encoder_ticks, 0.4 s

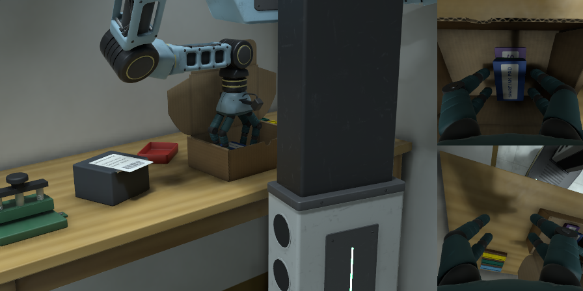R joints 21 71 -45 124 62 -82 -73, 353 -289 959, 0 0 -100, -50 87 0, 64, tips 19 -40 131, 19 40 131, -19 40 131, -19 -40 131. L joints 35 10 -76 87 36 -87 -4, 352 -24 852, 0 0 -100, -26 97 0, 64, tips 19 40 130, 19 -40 131, -19 -40 131, -19 39 131. Torso joints 842. Base. Camera -956 578 1274, 88 -38 -28, -40 -92 -2
2283,2853,1538,3462,2751,1112,1216,64,19,-40,131,19,40,131,-19,40,131,-19,-40,131,2445,2164,1189,3036,2460,1053,1998,64,19,40,130,19,-40,131,-19,-40,131,-19,39,131,842,0,0,2048

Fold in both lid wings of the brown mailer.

2283,2853,1538,3462,2751,1112,1216,64,19,-40,131,19,40,131,-19,41,131,-19,-41,131,2480,2180,1229,3155,2500,935,2031,65,19,41,130,19,-41,131,-19,-41,131,-19,40,131,842,0,0,2048
